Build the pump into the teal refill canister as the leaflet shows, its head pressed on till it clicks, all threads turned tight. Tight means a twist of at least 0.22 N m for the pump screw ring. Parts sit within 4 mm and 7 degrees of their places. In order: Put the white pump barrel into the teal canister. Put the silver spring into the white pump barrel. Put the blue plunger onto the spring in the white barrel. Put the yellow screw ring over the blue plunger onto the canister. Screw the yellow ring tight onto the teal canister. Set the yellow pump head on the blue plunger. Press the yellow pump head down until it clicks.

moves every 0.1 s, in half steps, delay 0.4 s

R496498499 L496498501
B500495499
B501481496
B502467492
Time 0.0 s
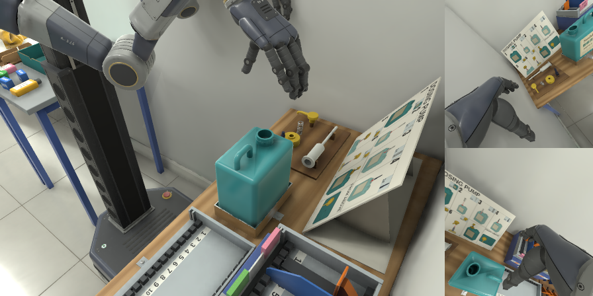C541 R517576382500600500576500435096t515488623i521606624m504606625r487607622l472604602e444580412 L527592503500600500424500565096t515512623i521394624m504394625r487393622l472396602e459592551

B503461491
L489492486 B503465492
R498500500 B502478495
hold
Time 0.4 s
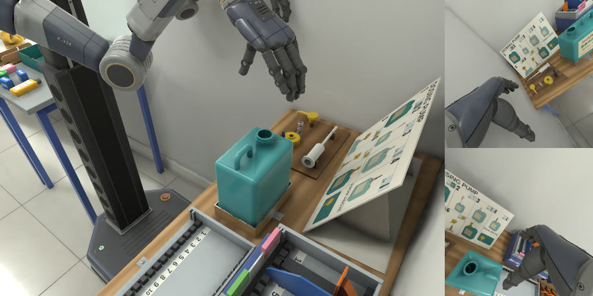C541 R514575379499600499575500434096t515488623i521606624m504606625r487607622l472604602e442580409 L525593500499600499425500566096t515512623i521394624m504394625r487393622l472396602e457592548

hold
hold
R498498502
hold
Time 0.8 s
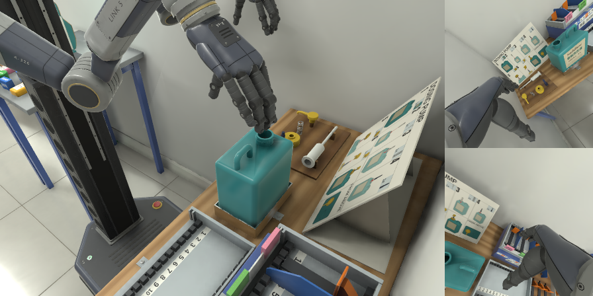C541 R502576361500600501574500432096t515488623i521606624m504606625r487607622l472604602e432580396 L515591483500600501426500568096t515512623i521394624m504394625r487393622l472396602e450592534

hold
hold
hold
hold
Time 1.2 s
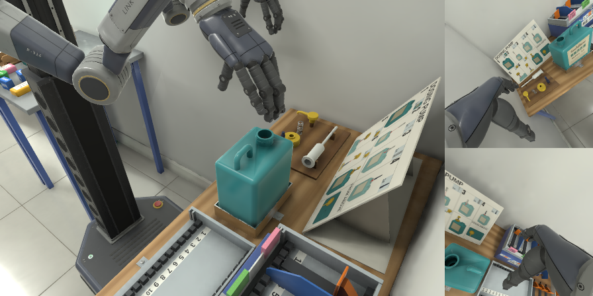C541 R505576366500600500574500433096t515488623i521606624m504606625r487607622l472604602e432580397 L517592487499600500426500567096t515512623i521394624m504394625r487393622l472396602e451592535

hold
Lm500501500
Li498500500m500515500r500508501l500501501
Li496500500m500547485r500538496l502520507
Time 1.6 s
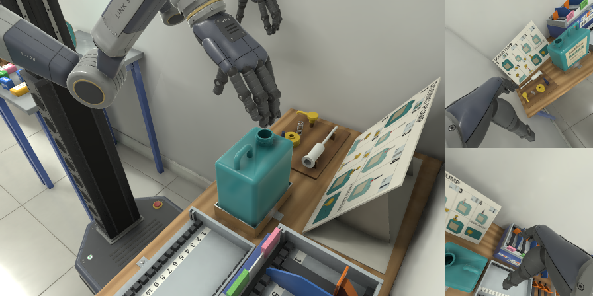C541 R504576365500600500574500432096t515488623i521606624m504606625r487607622l472604602e432580397 L517592486500600500426500567096t515512623i521394624m504394625r487393622l472396602e451592535

Li495500500m501554465r502562471l505552498
Lm502539454r502551450l507561471
Li498500500m502516466r503523453l505538452
Lr501504475l502511465
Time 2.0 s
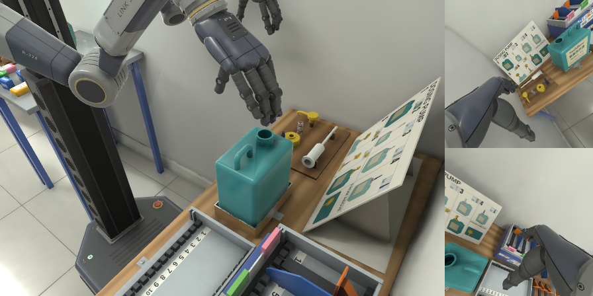C541 R504576365500600500574500432096t515488623i521606624m504606625r487607622l472604602e432580397 L517592486500600500426500567091t515512623i519394624m504417623r487409623l472402605e451592535

Ll500499484
Lr500500498
Lr500500499
L494504501l500500499
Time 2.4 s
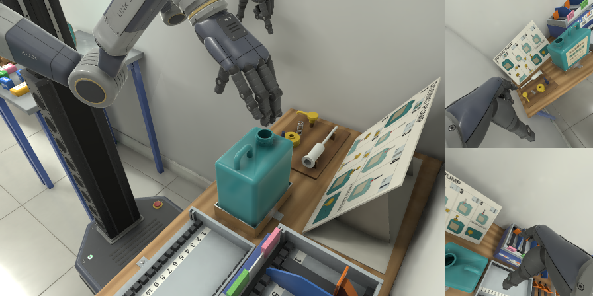C541 R504576365500600500574500432096t515488623i521606624m504606625r487607622l472604602e432580397 L517592486500600500426500567071t515512623i516395624m506456577r490460571l479462569e451592535

L493514506501498504500
L492524508499494506500
L488536511498492509500e474510496
L485546514499492513500e468510495
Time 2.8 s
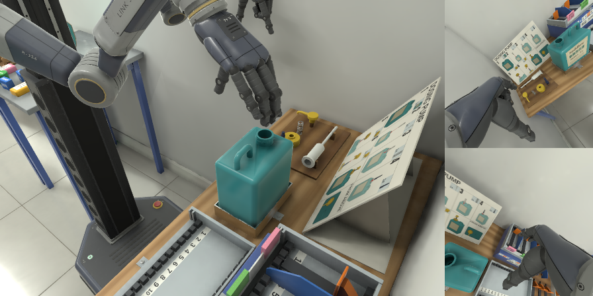C541 R504576365500600500574500432096t515488623i521606624m504606625r487607622l472604602e432580397 L517592486500600500426500567071t515512623i515394624m506457575r490460567l479461560e450592535

R496498499 L481554515499490515500e464516488
L476562512499490515500e459520481
L471568509497490515500e454522478
L466574506498488517500e453524472
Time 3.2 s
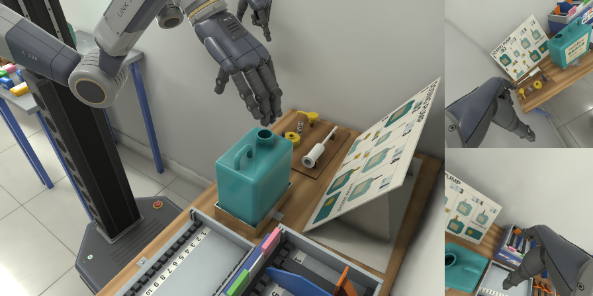C541 R504576365500600500574500432096t515488623i521606624m504606625r487607622l472604602e432580397 L515600488492600499423494564071t515512623i515394624m506457575r490460566l478461560e445594534

L463578498496488517500e453526466
L460578488494490518500e454526459
L460578478494492518500e458526452
L462576468493494514500e463526447
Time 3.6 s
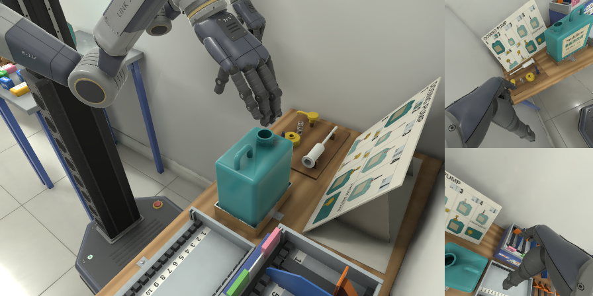C541 R504576365500600500574500432096t515488623i521606624m504606625r487607622l472604602e432580397 L509614490482598497419487558071t515512623i515394624m506457575r490460566l478461560e437598530

L466570457492496512500e466526442
L474562448492496510500e476526438
L482552440493498506500e485524434
L491544434492500502500e493524432
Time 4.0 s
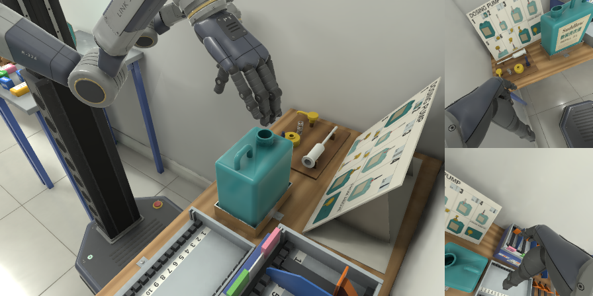C541 R504576365500600500574500432096t515488623i521606624m504606625r487607622l472604602e432580396 L500634485468594489418478553071t515512623i515394624m506457575r490460566l478461560e424606517

L502532430494502499500e501522432
L513522429495504495500e512520434
L526512433496504491500e519518438
L535504439497504488500e528516442
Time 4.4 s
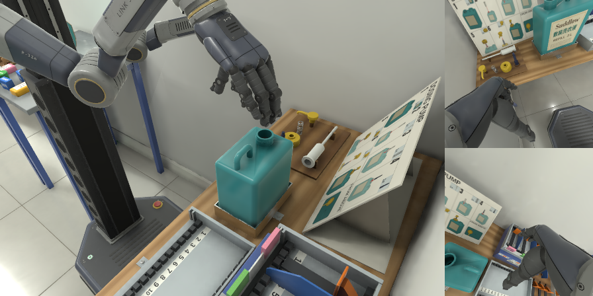C541 R504576365500600500574500432096t515488623i521606624m504606625r487607622l472604602e432580397 L496646472463591483418477553071t515512623i515394624m506457575r490460566l478461560e420611503

L543494447501506485500e534512449
L551488456502506483500e537510457
L555482463504504483500e541508464
L555478473506504482500
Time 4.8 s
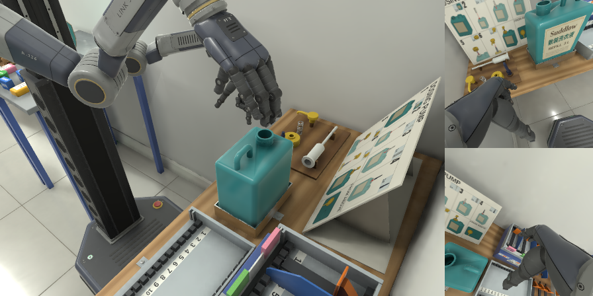C541 R504576365500600500574500432096t515488623i521606624m504606625r487607622l472604602e432580397 L500650459467592481419482555071t515512623i515394624m506457575r490460566l478461560e422614492

L555476481508504482500
L555476488510504481500
L550476493510504481500e537500492
L545476498511502483500e533500501
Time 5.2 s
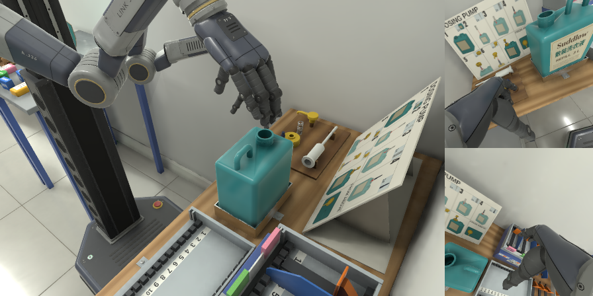C541 R504576365500600500574500432096t515488623i521606624m504606625r487607622l472604602e432580397 L515647449479597486419491558071t515512623i515394624m506457575r490460566l478461560e432617481

L540478505511500485500e531500501
L531480503508502488500e526498498
L524484505506502490500e520498499
L515488505506502492500
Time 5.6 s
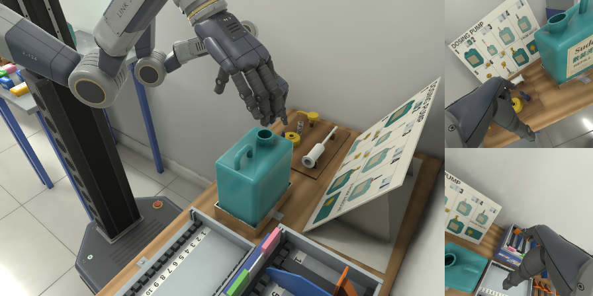C541 R504576365500600500574500432096t515488623i521606624m504606625r487607622l472604602e432580397 L527642448492599494420497560071t515512623i515394624m506457575r490460566l478461560e441617478

L509492502
hold
hold
hold
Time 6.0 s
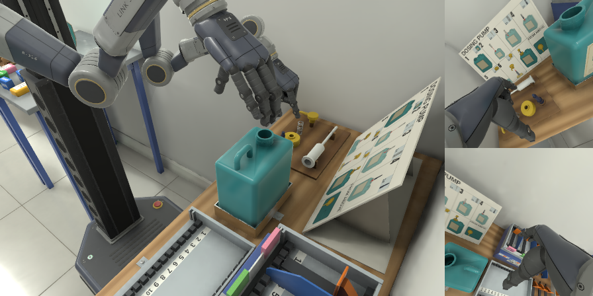C541 R504576365500600500574500432096t515488623i521606624m504606625r487607622l472604602e432580397 L534639449499600500421500561071t515512623i515394624m506457575r490460566l478461560e445617478

hold
L496496499
L494496499
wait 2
R475500489 L514500480t500498501i500502501
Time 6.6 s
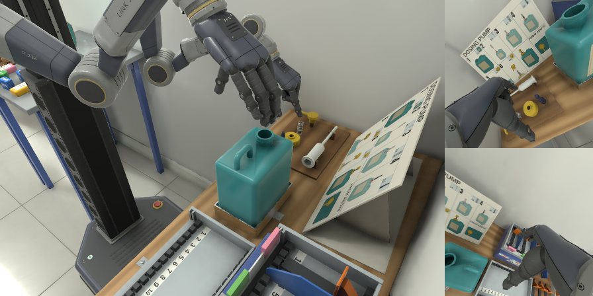C541 R504576365500600500574500432096t515488623i521606624m504606625r487607622l472604602e432580397 L534638449500600500421500561071t515512623i515394624m506457575r490460566l478461560e446617478

R452500476 L534502461t500490502i500510502
R434500462 L551504443t500488501i500512501
R422498456 L558504431t500487501i500510500
R414498454 L564508428t500492500i500506499
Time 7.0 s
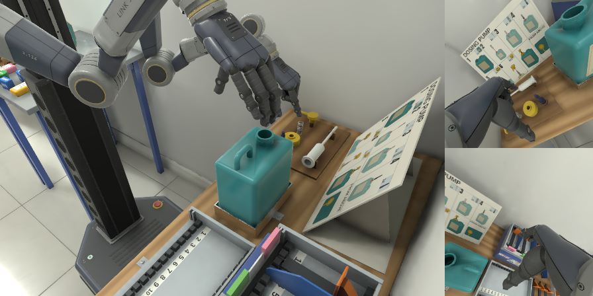C541 R502576364500600500574500433096t515488623i521606624m504606625r487607622l472604602e432581396 L535638447499600500421500561071t515512623i515395624m506457575r490460566l478461560e447617478

R411500452 L561516433500498498500i500509499
R412500454 L544532451t500497498i500511500
R414498454 L524548472t500491500i500511500
R418498457 L509546488t500489500i500505500
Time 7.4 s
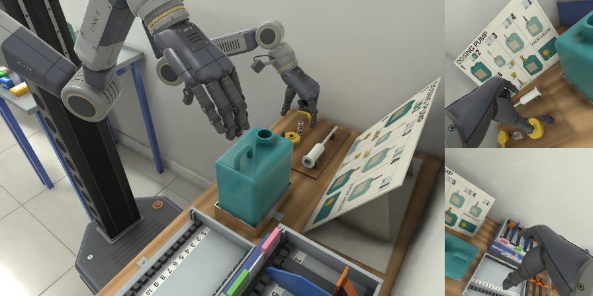C541 R486576355500600500574500432096t515488623i521606624m504606625r487607622l472604602e427587392 L548640433499600500421499561048t515496626i515410626m506457575r490460566l478461560e460614473

R424498462 L502534498t500494500i500501500
R440500469e494504491 L498518500t500492499i500511498m500500498r500500499l501500499
R458500477e506496507 L496504501500500498500t500499500i500503500m500500499
R479498490e508494508 Li500501500
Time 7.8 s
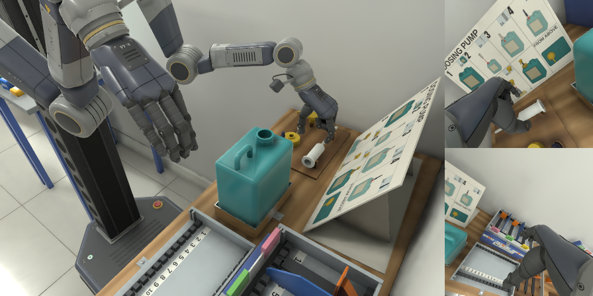C541 R470576346500600500574500432096t515488623i521606624m504606625r487607622l472604602e423591388 L555648426499600500421499561036t515491625i515421626m506457575r490460566l478461560e465612470

R494498499 Lt500499500i500496501m500500501
hold
hold
hold
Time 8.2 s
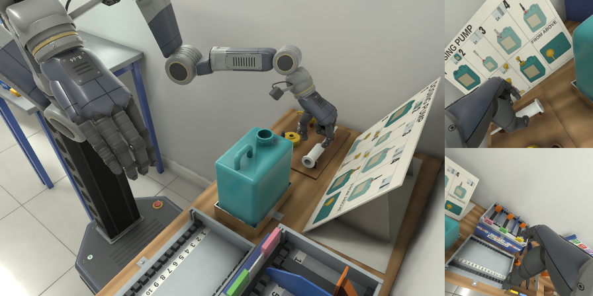C541 R458576340500600500574500433096t515488623i521606624m504606625r487607622l472604602e421592386 L555651425500600500421500561028t515484624i515426625m506457574r490460566l479461559e464612471

hold
R496498499
R494498499
Re503498505
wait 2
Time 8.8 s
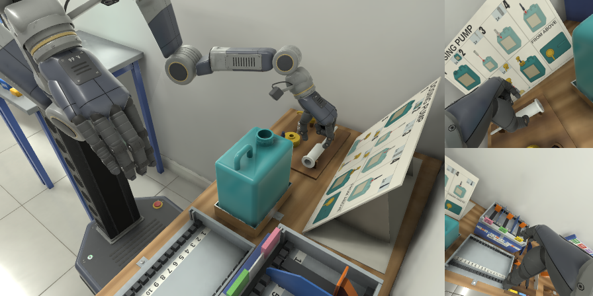C541 R458576340500600500574500432096t515488623i521606624m504606625r487607622l472604602e421592386 L555651425500600500421500561027t515483624i515424626m506457574r490460566l479461559e464612471

hold
L498512500500502500500
L496526501
L496532501
